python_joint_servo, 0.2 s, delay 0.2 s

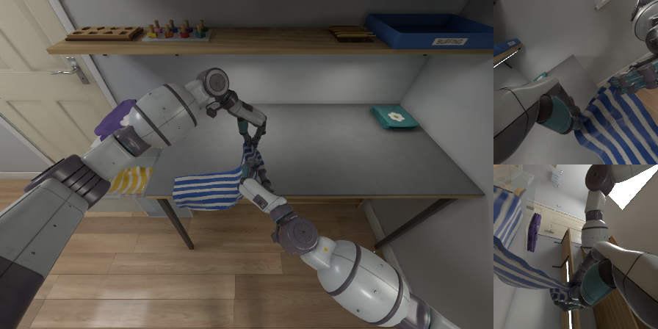R joints 21 38 -45 128 -64 -25 23, 581 -26 1008, 100 -4 -8, 7 90 44, 0, tips 18 40 153, 29 54 152, 6 56 152. L joints 75 28 -57 88 87 -74 -41, 712 -23 997, -1 -5 -100, -1 100 -5, 0, tips 23 -48 155, 31 -66 156, 4 -58 153. Torso joints 521. Base. Head 0 49. Camera 163 0 1492, 66 0 -75, 0 -100 0
right.servo_j([0.374, 0.666, -0.786, 2.240, -1.110, -0.434, 0.397])
right.gripper.move(0.000)
right.move_thumb(0.018, 0.040, 0.153)
right.move_index(0.029, 0.054, 0.152)
right.move_middle(0.006, 0.056, 0.152)
left.servo_j([1.316, 0.481, -0.989, 1.538, 1.515, -1.296, -0.716])
left.gripper.move(0.000)
left.move_thumb(0.023, -0.048, 0.155)
left.move_index(0.031, -0.066, 0.156)
left.move_middle(0.004, -0.058, 0.153)
torso.move(0.521)
base.move(0.000, 0.000, 0.000)
head.move(-0.001, 0.850)

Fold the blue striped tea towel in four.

right.servo_j([0.593, 0.663, -1.012, 2.277, -0.799, -0.640, -0.007])
right.move_thumb(0.025, 0.076, 0.138)
right.move_index(0.028, 0.036, 0.142)
right.move_middle(0.007, 0.049, 0.147)
left.servo_j([1.280, 0.564, -0.927, 1.577, 1.581, -1.284, -0.751])
left.move_thumb(0.026, -0.092, 0.134)
left.move_index(0.028, -0.035, 0.142)
left.move_middle(0.007, -0.049, 0.147)
head.move(0.000, 0.848)
